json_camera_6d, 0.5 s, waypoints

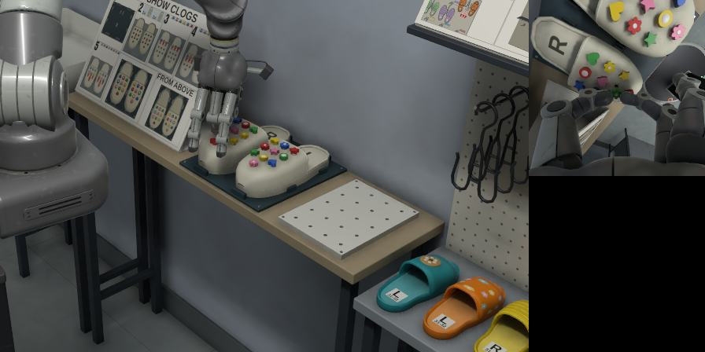R -86 -106 1874, -3 86 50, -31 47 -83, 10, tips 0 -19 158, 30 100 173, 0 15 160, -30 100 174. Camera 941, 4 -86 -50
{"arm": {"position": [-0.086, -0.106, 1.874], "rotation": [0.950, 0.178, -0.255, -0.310, 0.470, -0.826], "gripper": 0.010, "thumb": [0.000, -0.019, 0.158], "index": [0.030, 0.100, 0.173], "middle": [0.000, 0.015, 0.160], "ring": [-0.030, 0.100, 0.174]}}

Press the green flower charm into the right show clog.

{"arm": {"position": [-0.085, -0.092, 1.882], "rotation": [0.953, 0.174, -0.248, -0.302, 0.471, -0.829], "gripper": 0.000, "thumb": [0.000, -0.015, 0.156], "index": [0.030, 0.100, 0.173], "middle": [0.000, 0.010, 0.158], "ring": [-0.030, 0.100, 0.174]}}
